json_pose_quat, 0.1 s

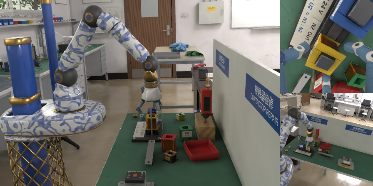R 489 -107 86, 1 2 -100, 100 1 1, 75, tips 0 -45 146, 40 23 147, -39 23 147. Base. Camera 575 -1365 545, -11 96 -26, 99 10 -4
{"arm": {"position": [0.489, -0.107, 0.086], "rotation": [0.001, -0.702, -0.712, -0.010], "gripper": 0.075, "thumb": [0.000, -0.045, 0.146], "index": [0.040, 0.023, 0.147], "middle": [-0.039, 0.023, 0.147]}, "base": [0.000, 0.000, 0.000]}

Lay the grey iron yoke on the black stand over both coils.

{"arm": {"position": [0.489, -0.107, 0.099], "middle": [-0.040, 0.023, 0.147]}}
